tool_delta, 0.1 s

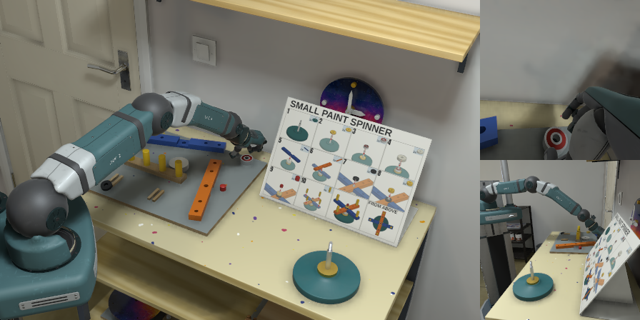R 40 1093 1594, -18 93 32, 87 0 49, 34, tips 15 13 110, 15 80 111, 6 44 74. Camera 1135, 1 57 82, 100 -2 0

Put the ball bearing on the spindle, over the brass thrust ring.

R493500515500500500495t500502500i500498500m500500500
